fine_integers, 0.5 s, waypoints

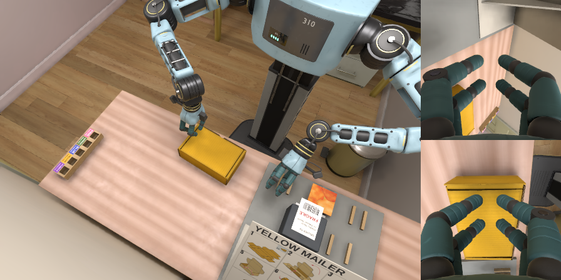R 442 -142 133, 2 1 -100, -100 -7 -2, 16, tips 19 -17 131, 19 15 131, -19 15 131, -19 -16 131. L 461 210 148, 79 -6 -61, 61 13 78, 17, tips 19 16 130, 19 -17 130, -19 -14 130, -19 15 130. Base. Camera 776 195 911, -38 -29 -88, -61 79 0
44173,-14201,13344,-22830,21280,-179,1595,1881,-1741,13104,1857,1475,13087,-1857,1465,13088,-1857,-1593,13076,46054,20969,14810,15631,17265,7041,1682,1886,1638,13033,1857,-1664,12985,-1857,-1435,12981,-1857,1472,12987,0,0,0

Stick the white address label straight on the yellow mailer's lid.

45669,-19300,14115,-22729,21363,-344,0,1882,-782,13108,1857,643,13090,-1857,567,13097,-1857,-857,13078,38888,30924,12969,12932,15155,11501,2191,1885,1912,13126,1857,-1905,13113,-1857,-1942,13142,-1857,1934,13125,-2,-10,0
